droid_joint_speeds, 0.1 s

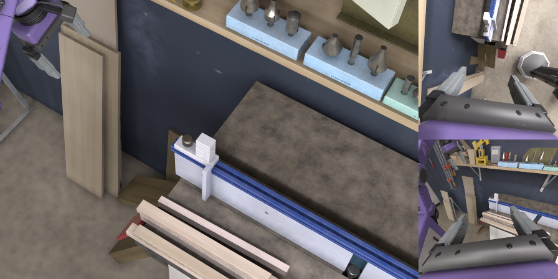R joints 137 68 92 113 129 63 -40, 387 -99 1444, 29 90 -33, 96 -26 14, 94. L joints 161 -18 -79 80 91 -131 120, 356 462 1437, 35 -1 -94, -66 -71 -24, 94. Torso joints 801. Camera 436 -423 2422, 13 53 -84, 98 -21 2

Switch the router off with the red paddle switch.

[0.01, 0.00, 0.00, 0.00, 0.00, 0.01, 0.00, 0.00, -0.07, 0.34, 0.22, 0.04, -0.20, 0.42, -0.54, 0.00, -0.002]
